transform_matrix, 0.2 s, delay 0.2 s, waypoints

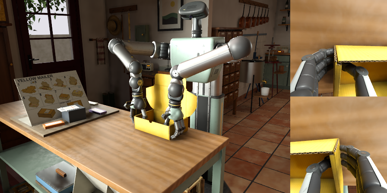R 481 -110 26, -1 8 -100, -5 -100 -8, 4, tips 0 -11 143, 23 10 145, 0 10 146, -23 11 146. L 498 123 26, 0 -10 -100, -6 -99 10, 5, tips 0 4 141, 23 -19 145, 0 -19 145, -23 -18 145. Base. Camera 1420 765 510, -72 -64 -25, -66 75 -3
right matrix: 0.998 -0.055 -0.005 0.481 -0.054 -0.995 0.082 -0.110 -0.010 -0.082 -0.997 0.026; gripper: 0.004; thumb: 0.000 -0.011 0.143; index: 0.023 0.010 0.145; middle: 0.000 0.010 0.146; ring: -0.023 0.011 0.146
left matrix: 0.998 -0.055 -0.002 0.498 -0.055 -0.994 -0.097 0.123 0.003 0.097 -0.995 0.026; gripper: 0.005; thumb: 0.000 0.004 0.141; index: 0.023 -0.019 0.145; middle: 0.000 -0.019 0.145; ring: -0.023 -0.018 0.145
base: 0.000 0.000 0.000

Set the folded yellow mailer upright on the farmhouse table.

right matrix: 0.998 -0.056 -0.005 0.480 -0.056 -0.995 0.081 -0.109 -0.009 -0.081 -0.997 0.026; gripper: 0.000; thumb: 0.000 0.009 0.133; index: 0.023 0.000 0.141; middle: 0.000 0.001 0.142; ring: -0.023 0.002 0.142
left matrix: 0.999 -0.054 -0.002 0.498 -0.054 -0.994 -0.096 0.125 0.003 0.096 -0.995 0.026; gripper: 0.000; thumb: 0.000 -0.013 0.132; index: 0.023 -0.012 0.143; middle: 0.000 -0.012 0.142; ring: -0.023 -0.011 0.143
